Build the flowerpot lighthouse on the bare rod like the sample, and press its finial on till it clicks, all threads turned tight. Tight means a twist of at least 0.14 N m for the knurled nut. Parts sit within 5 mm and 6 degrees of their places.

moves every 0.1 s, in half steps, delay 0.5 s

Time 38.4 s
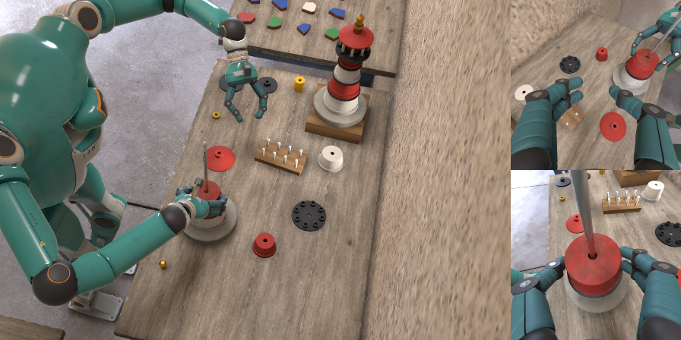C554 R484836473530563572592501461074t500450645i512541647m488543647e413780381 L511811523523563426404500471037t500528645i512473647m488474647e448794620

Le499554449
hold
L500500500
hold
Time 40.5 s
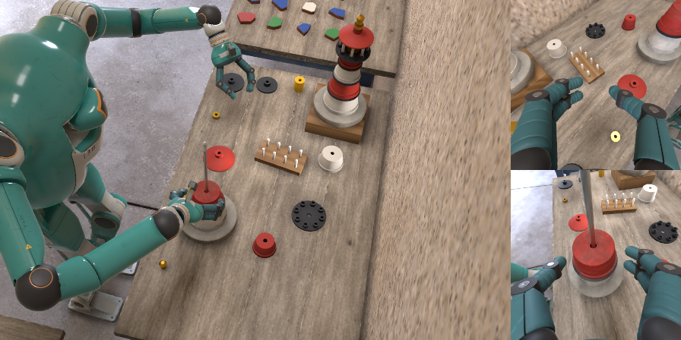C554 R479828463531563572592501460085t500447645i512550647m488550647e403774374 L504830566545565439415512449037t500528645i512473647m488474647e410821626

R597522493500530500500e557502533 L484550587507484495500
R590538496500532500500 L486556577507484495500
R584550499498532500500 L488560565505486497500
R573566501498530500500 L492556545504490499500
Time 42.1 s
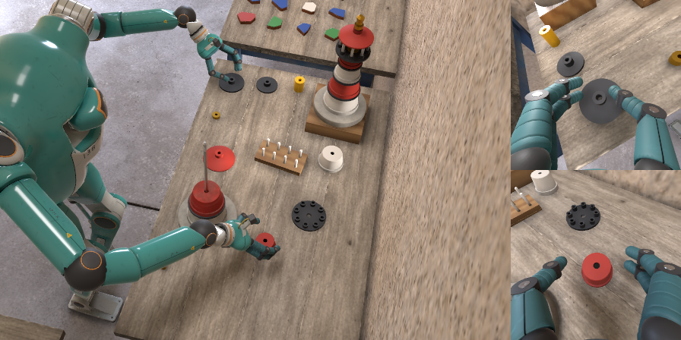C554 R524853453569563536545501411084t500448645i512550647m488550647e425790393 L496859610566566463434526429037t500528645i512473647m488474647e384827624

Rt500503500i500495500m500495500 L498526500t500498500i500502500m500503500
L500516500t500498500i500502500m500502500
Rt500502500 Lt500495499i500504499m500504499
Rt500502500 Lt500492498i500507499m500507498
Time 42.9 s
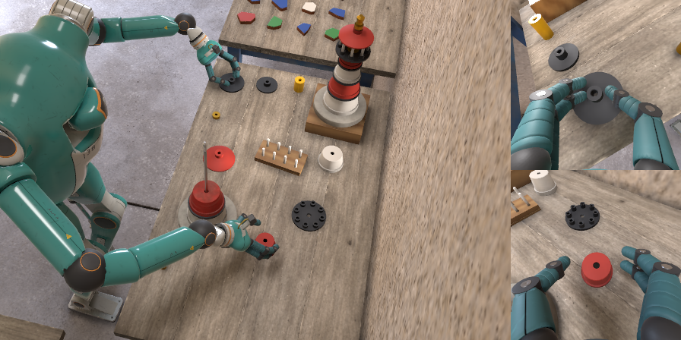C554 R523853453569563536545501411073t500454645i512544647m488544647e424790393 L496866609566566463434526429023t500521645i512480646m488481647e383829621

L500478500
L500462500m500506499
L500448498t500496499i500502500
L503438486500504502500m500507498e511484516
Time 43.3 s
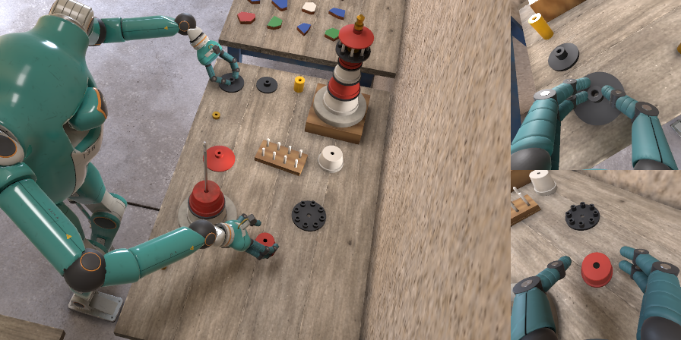C554 R523853453569563536545501411067t500456645i512541647m488541647e424790393 L496866609565566463434525429016t500517645i512484645m488482646e383829621

L509430471500506500500t500495499
L515424454500510500500t500494498i500501499m500507498
L515422440500514500500i500502499m500508498
L514422433500516500500
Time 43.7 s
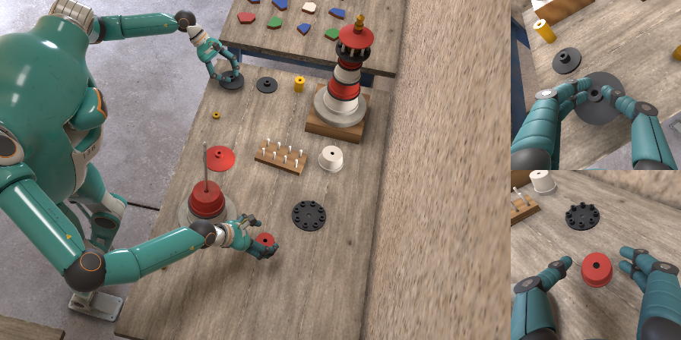C554 R523853453569563536545501411069t500456645i512542647m488542647e424790393 L496860609566566463434526429015t500516645i512486645m488483647e383827624

L513422431498516500500t500494498m500509497
L513424429498516500500e559480511
L511426427500518500500e564480506
L510428425500518500500i500501500
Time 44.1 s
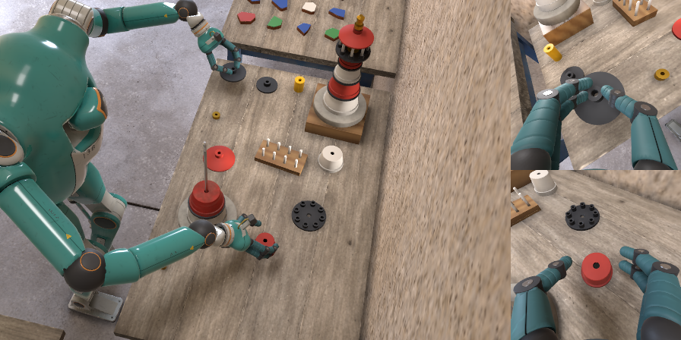C554 R523853453569563536545501411069t500456645i512543647m488542647e424790393 L498844602563566459430525433014t500516645i512488645m488483647e390822628

L508428424500516500500t500493498m500509497
L504434421500516502500
L504432420498516500500i500501500m500510497
L503434419498516500500e574472487
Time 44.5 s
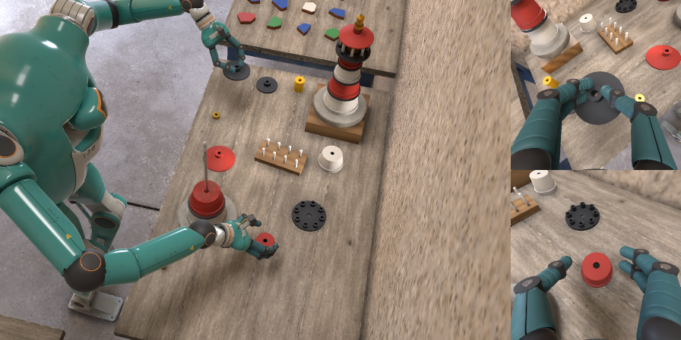C554 R523854453569563536545501411069t500456645i512543647m488542647e424791393 L501827587558566452423525442013t500516645i512489645m488483647e402817631

L501436419500516500500e577468481
L499438418500516500500t500494498m500509497e577464477
L497436416498516500500t500495498i500499500m500508497e578462474
L495442414498516500500i500498501m500508498e575464465
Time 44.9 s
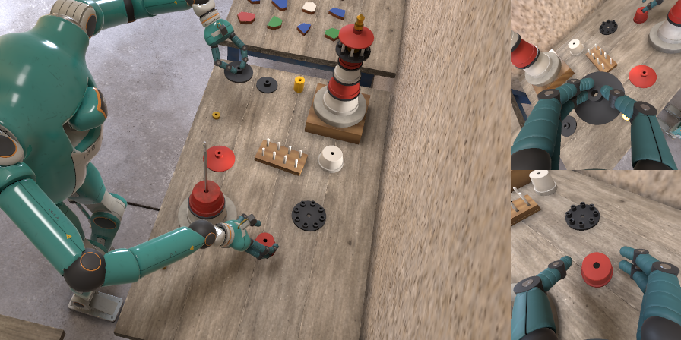C554 R523853453569563536545501411069t500456645i512543647m488542647e424790393 L502812569551566445416525452012t500515645i512490645m488483647e417810631

L493442413500516500500t500496499m500507498e575464459
L491442413500516500500m500508498e574464450
L490448411500516500500e571468446
L488448410498516500500t500496499i500499500m500507498e568468441
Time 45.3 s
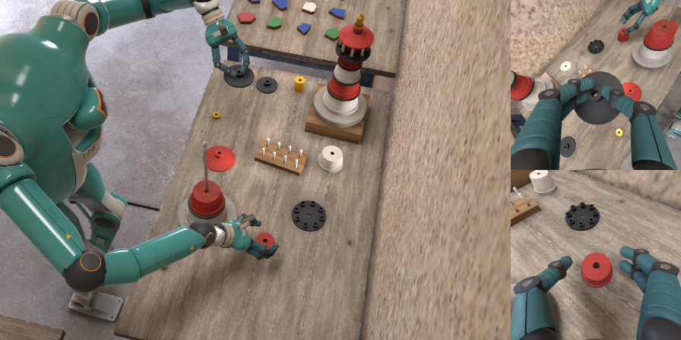C554 R523853453569563536545501411069t500456645i512543647m488542647e424791393 L502798551544566439411525462012t500515645i512490644m488483647e434802627

L484450410498516500500t500497499i500498500m500506498e565468435
L480456409500516500500t500498499m500505498e560470430
L478456407500516500500i500498500
L476460406498516500500
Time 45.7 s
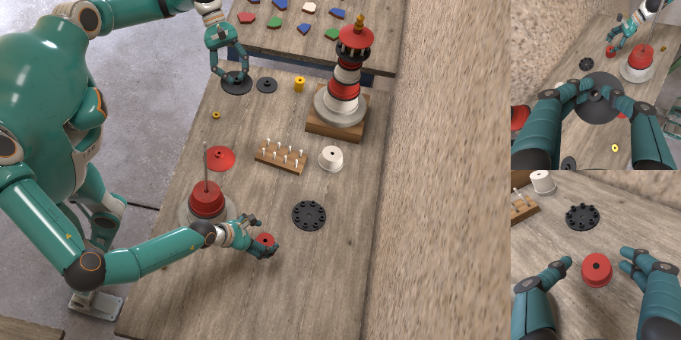C554 R523854453569563536545501411069t500456645i512543647m488542647e424790393 L500785532536566434407525474013t500516646i512489645m488483647e451794616

L474466408498516500500t500494498i500501500m500507498
L470470407498516500500t500491497i500504499m500509497
L467476404500516500500t500491496
L464490410500514500500m500510497e523488421
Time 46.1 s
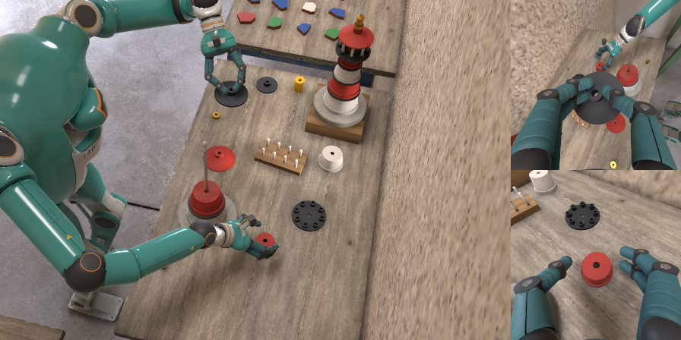C554 R523853453569563536545501411069t500456645i512543647m488542647e424790393 L496775511528566430404525485015t500517646i512487645m488483647e464787601

L464502418498514500500t500493497m500509497
L472516440498510500500t500494498
L482524464
L491520484
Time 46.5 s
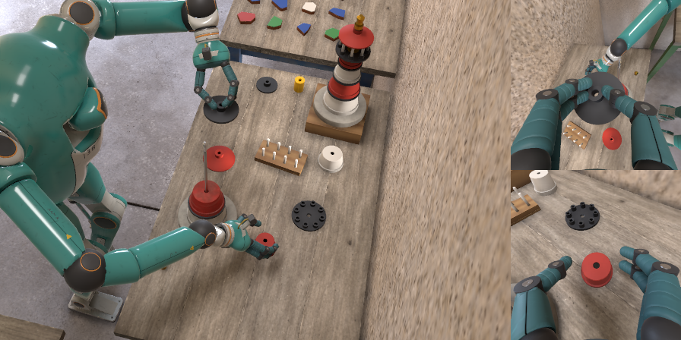C554 R523853453569563536545501411069t500456645i512543647m488542647e424790393 L490768490519566427403525497013t500516645i512488645m488483647e472780584

hold
hold
Lt500495498i500499500m500509497
L500500502500500498500
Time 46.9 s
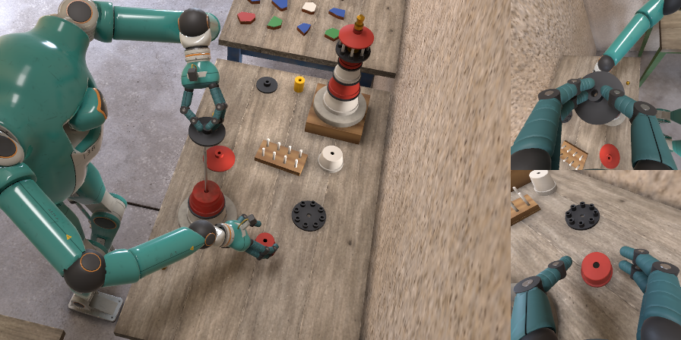C554 R523853453569563536545501411069t500456645i512543647m488542647e424790393 L483769475513566426403525505012t500515645i512490645m488483647e474781573

L500504502501500492500
L502510502502500488500m500510497
L500512502t500494498i500501500
L500514502t500493498m500511496
L500520500
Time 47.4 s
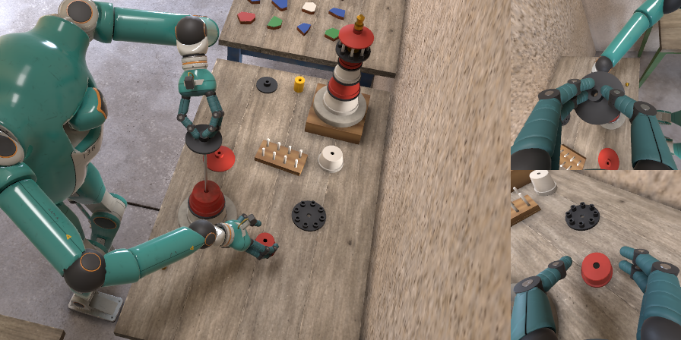C554 R523853453569563536545501411069t500456645i512543647m488542647e424790393 L482771473513566426403525505012t500516645i512490644m488483647e474782573

L502530500
L500540500t500494498m500509497
L500550500t500496499i500499501m500508498
L500568500t500497499i500498501m500507498
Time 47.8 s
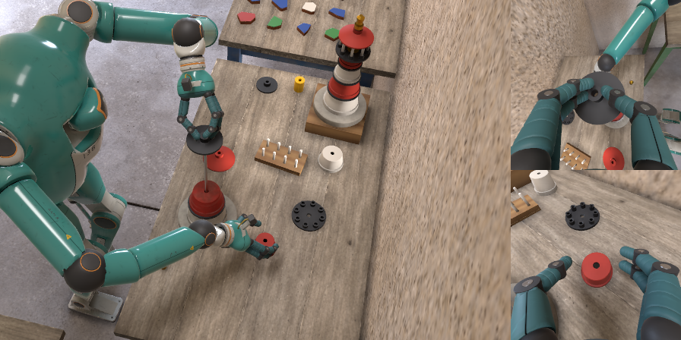C554 R523853453569563536545501411069t500456645i512543647m488542647e424790393 L482773474517565426405531505012t500516645i512490645m488483647e473783575

L500586500i500497501e476560518
L500594500t500498499m500506498e472566519
L500596500i500497500m500505498e470562521
L500596500t500498499e468558521
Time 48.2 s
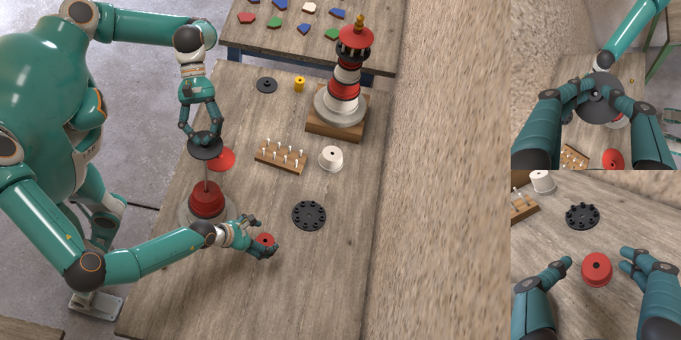C554 R523853453569563536545501411069t500456645i512543647m488542647e424790393 L482780474517566426405531506012t500516645i512490645m488483647e472789577

L500596500t500496499i500499500m500506498e466554518
L500594500t500493498i500502500m500508498e466550518
L500592502t500490497i500505499m500509497e467546516
L500566502m500510497e476534510
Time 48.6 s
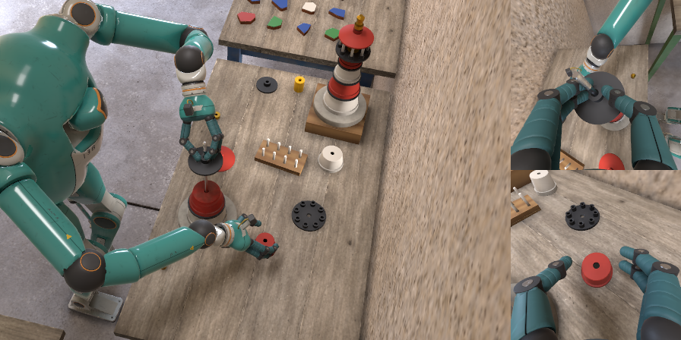C554 R523853453569563536545501411069t500456645i512543647m488542647e425790393 L482799474517565426405531505014t500517646i512488646m488483647e466802581

L500538500t500493497i500503499m500509497e485518505
L500518500t500495498i500499500m500508497e494506501
L500506500t500497499i500497501m500507498e498502502
Lt500498499m500506498e498502500
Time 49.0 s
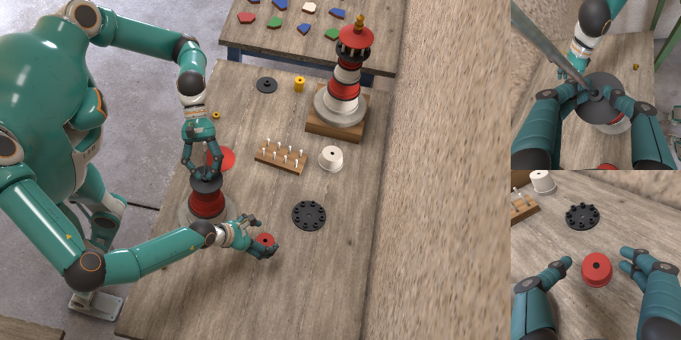C554 R523853453569563536545501411069t500456645i512543647m488542647e424790393 L482820474517565426405531505014t500516646i512487645m488483647e459813585

L500500500t500499499
Li500498501m500505499
Lt500497499m500506498
Li500501500m500505498
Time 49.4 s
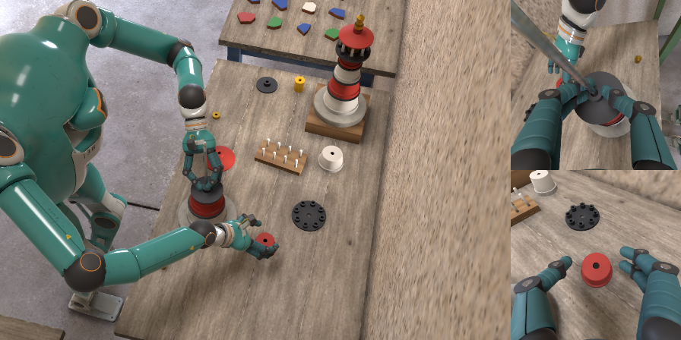C554 R523853453569563536545501411069t500456645i512543647m488542647e424790393 L482827474517565426405531505012t500516645i512490645m488483647e457816586

L500502500t500499500i500501500m500502500
Lt500501500i500500499m500499500
Lt500503500i500498500m500498500
L500502502t500504500i500496500m500497500
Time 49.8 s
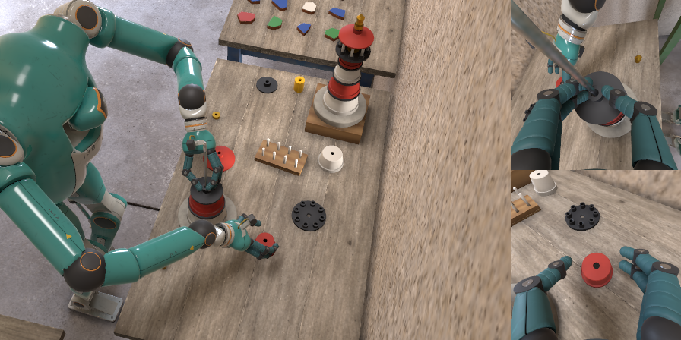C554 R523853453569563536545501411069t500456645i512543647m488542647e424790393 L482827474517565426405531505015t500517645i512487646m488483647e456816586

L499494508t500506500i500495500m500496499
L497486516t500515500i500486500m500489499
L495472528500500498500t500522500i500479500m500482499
L491462539t500525500i500473501m500476500
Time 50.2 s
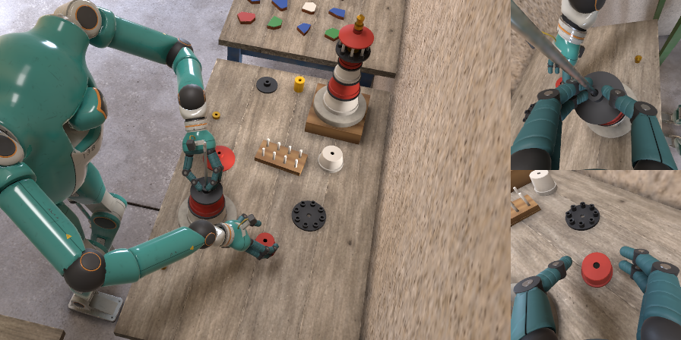C554 R523853453569563536545501411069t500456645i512543647m488542647e424790393 L482827474517565426405531505015t500517645i512487646m488482648e456816586

L487454550t500520500i500476501m500479500
L492452557
L517464562499492504500
L548480562499480506500
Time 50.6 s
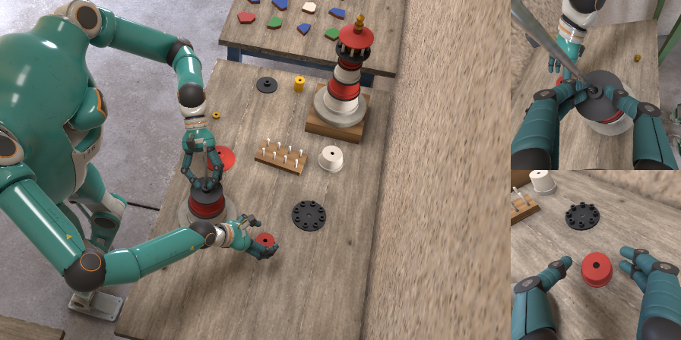C554 R523854453569563536545501411069t500456645i512543647m488542647e424790393 L482825476517565426405531505032t500526645i512479646m488475647e457814589

L572498554499472508500
L585510548499470508500e489502518
L590518543497468508500
L592522541497468508500
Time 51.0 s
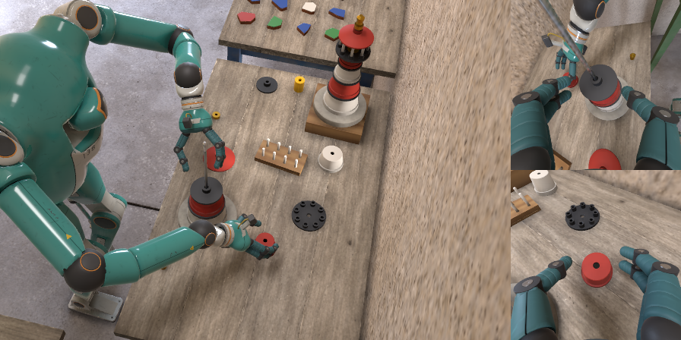C554 R523853453569563536545501411069t500456645i512543647m488542647e424790393 L480816488518565427405531504079t500549645i512453647m488453647e456808599

L592524539497468506500
L591526537497466506500
L589528535495466505500
L592528533495468505500
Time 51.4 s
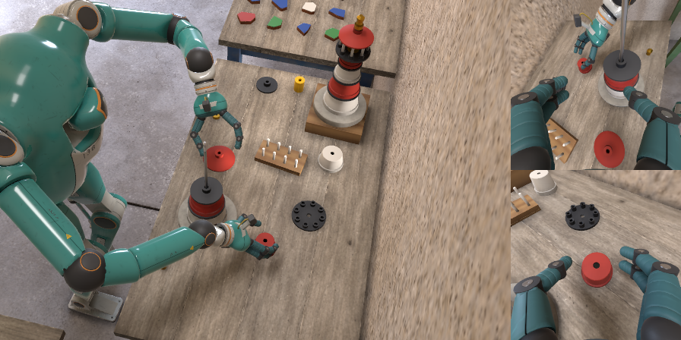C554 R523854453569563536545501411069t500456645i512543647m488542647e424791393 L497816500529566430405525484081t500550645i512452647m488452647e453808604

L590530533495468507500
L590532533495466505500e509512471
L590534531493466505500e510514465
L592534531493468505500e513508464
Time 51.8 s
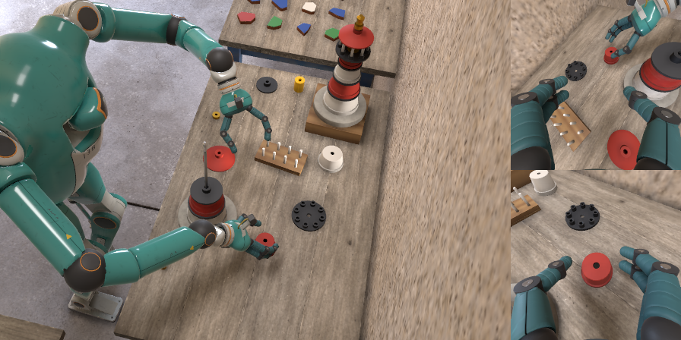C554 R523853453569563536545501411069t500456645i512543647m488542647e424790393 L517822508542566437410519461081t500550645i512452647m488452647e453809603

L590534531493468503500
L588538530493466503500
L588544528493466503500
L586546528493468503500
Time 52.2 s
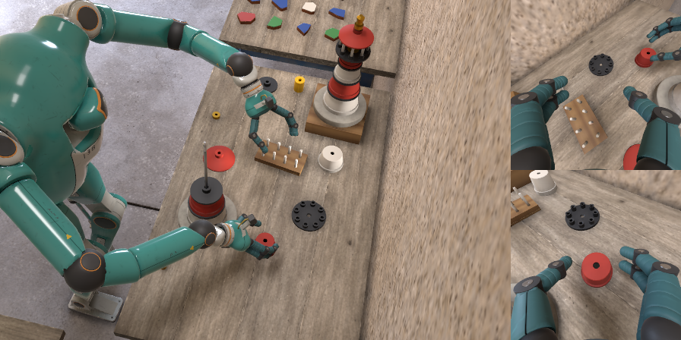C554 R523853453569563536545501411069t500456645i512543647m488542647e425791393 L537829516553566446422513439081t500550645i512452647m488452647e455811597

L577550524494468501500
L567552520494470501500
L546550515496480501500
L527542509498488500500
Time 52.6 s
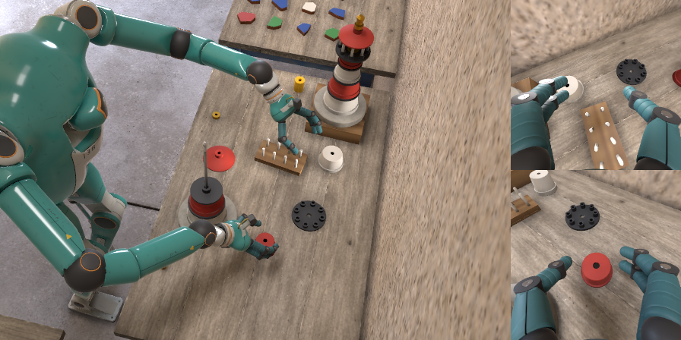C554 R523853453569563536545501411069t500456645i512543647m488542647e424790393 L557837523562565457438507422081t500550645i512452647m488452647e459811588

L509526504
hold
L500498498
hold
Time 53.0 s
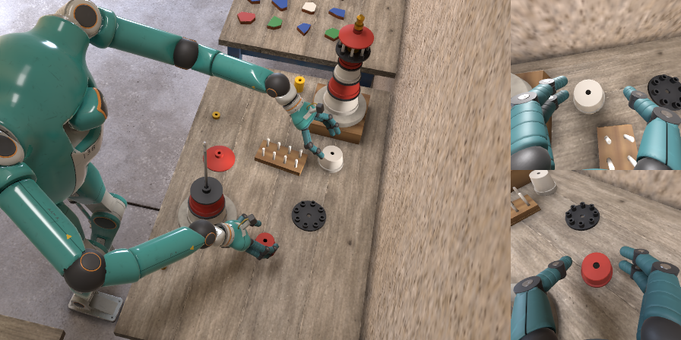C554 R523853453569563536545501411069t500456645i512543647m488542647e424790393 L573848528569565468456501410081t500550645i512452647m488452647e464808576

L500504498t500494500i500503500m500504500
L500524498498498500500t500486500i500511500m500512500
L500544498t500487500
L500546500498500500500i500511500m500512500
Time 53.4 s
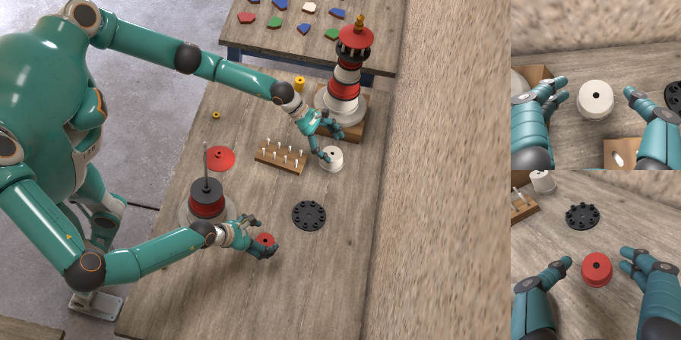C554 R523853453569563536545501411069t500456645i512543647m488542647e424790393 L575852529570565470459501409081t500550645i512452647m488452647e464808574

L500532500t500499500i500501500m500501500
L500522502t500495499i500502499m500504499
L500516500t500489498i500505499m500508499
L500508500t500485498i500509499m500512499
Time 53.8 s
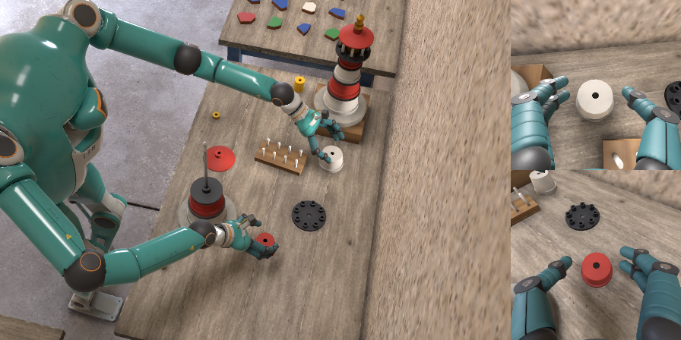C554 R523853453569563536545501411069t500456645i512543647m488542647e424790393 L575856528570564470460501408067t500542645i512457647m488458647e464809571

Lt500486498i500508499
Lt500485498i500509499m500513499
hold
hold
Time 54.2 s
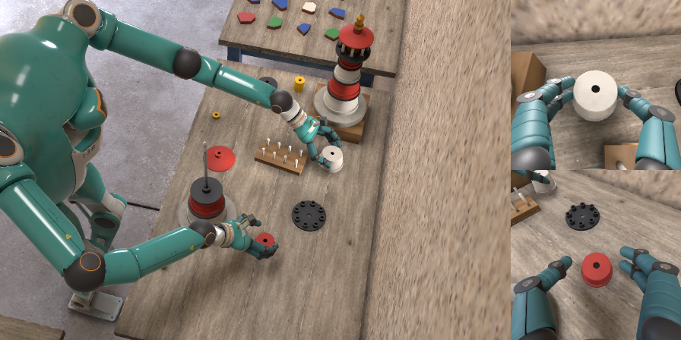C554 R523853453569563536545501411069t500456645i512543647m488542647e424790393 L575861528571564469460500408062t500540645i512462647m488460646e464809569

L500506502
L500498502
L500486502
L500464502
L498442500e498498520
L489432494500504500500e495500526
L480428488500510500500
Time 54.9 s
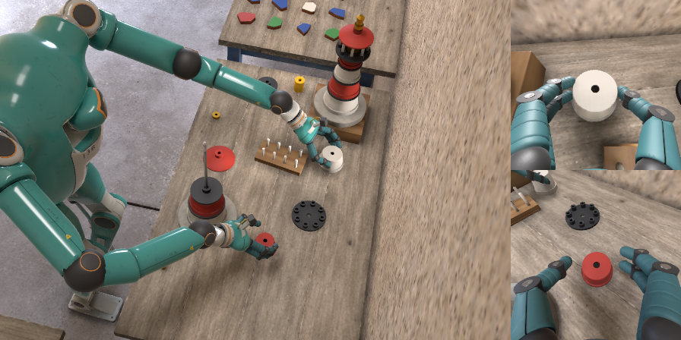C554 R523854453569563536545501411069t500456645i512543647m488542647e424791393 L575861528571564469460500408060t500538645i512463647m488460646e464810569

L468422484500516500500
L458416476500520500500
L452414473500522500500
L448416470500522500500
